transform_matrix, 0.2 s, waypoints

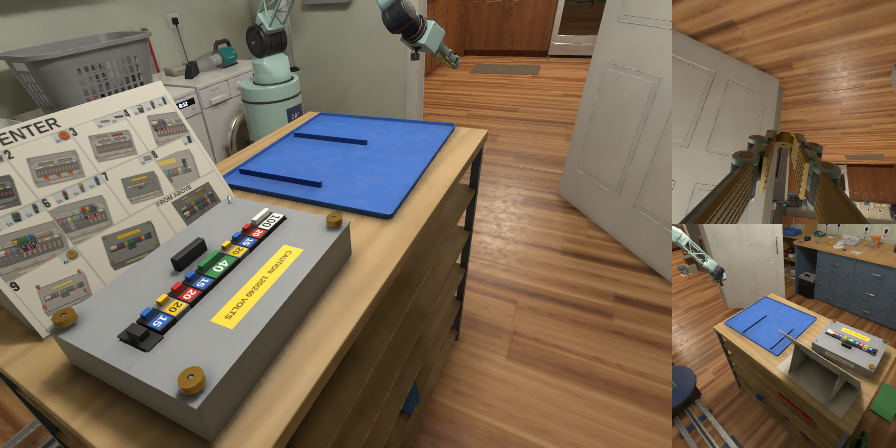R 850 94 961, 32 75 -57, -91 41 3, 24. Base. Camera 1320 -1490 1312, -47 69 -55, 85 51 -9
matrix: -0.258 -0.913 0.317 0.850 -0.514 0.407 0.755 0.094 -0.818 0.032 -0.575 0.961; gripper: 0.024
base: 0.000 0.000 0.000

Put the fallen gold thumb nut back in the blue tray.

matrix: -0.236 -0.910 0.342 0.861 -0.508 0.415 0.754 0.088 -0.828 0.004 -0.560 0.974; gripper: 0.000
